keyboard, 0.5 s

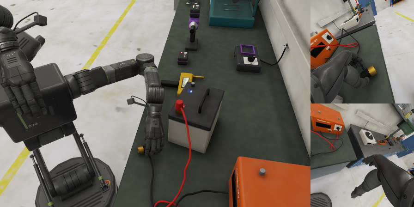R -331 428 491, 0 100 0, 53 0 -85, 96, tips 15 -12 123, 21 106 124, 4 106 125, -13 107 122, -28 104 102. L -44 815 615, -20 96 -20, -17 17 97, 45, tips 15 -18 124, 21 -78 125, 4 -78 125, -12 -79 122, -28 -81 109. Camera 1731, -1 68 74, 100 1 0

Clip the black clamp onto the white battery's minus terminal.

L> f11 s1 index 1 0 0
